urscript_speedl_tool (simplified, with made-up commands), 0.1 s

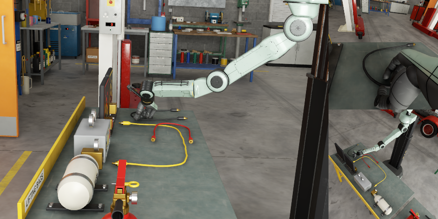R -102 631 2206, -38 90 22, 49 0 87, 11, tips 22 35 128, 24 77 130, 8 53 90, -13 49 79. Base. Camera 632, 1 25 97, 100 -5 0

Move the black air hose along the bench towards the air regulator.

speedl(in_tool([-0.005, 0.000, 0.010, 0.00, 0.00, 0.00]), a=5)
rq_move(231)
set_thumb([0.000, 0.000, 0.000])
set_index([0.000, 0.000, 0.000])
set_middle([0.000, 0.000, 0.000])
set_ring([0.000, 0.000, 0.000])
set_base([0.000, 0.000, 0.00])
